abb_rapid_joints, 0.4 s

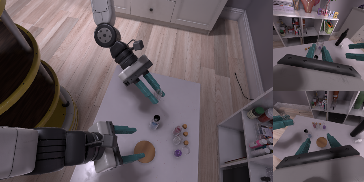R joints 19 71 12 100 146 27 -18, 717 -99 205, 61 37 -70, 52 -85 0, 68. L joints 39 87 39 97 151 33 -51, 755 66 225, 78 -42 -46, -47 -88 0, 27. Camera 720 -218 698, -7 52 -85, 97 23 6
T_ROB_R: MoveAbsJ [19.2,70.5,12.0,99.8,145.9,26.6,-18.0], vmax, fine, tool0;
T_ROB_R: g_MoveTo 68.0;
T_ROB_L: MoveAbsJ [39.1,86.8,38.7,96.9,151.2,32.5,-51.1], vmax, fine, tool0;
T_ROB_L: g_MoveTo 27.3;

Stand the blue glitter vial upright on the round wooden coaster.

T_ROB_R: MoveAbsJ [23.5,66.4,14.2,100.8,140.5,20.5,-15.3], vmax, fine, tool0;
T_ROB_L: MoveAbsJ [28.9,96.7,38.7,85.9,150.9,32.7,-51.6], vmax, fine, tool0;
T_ROB_L: g_MoveTo 24.7;
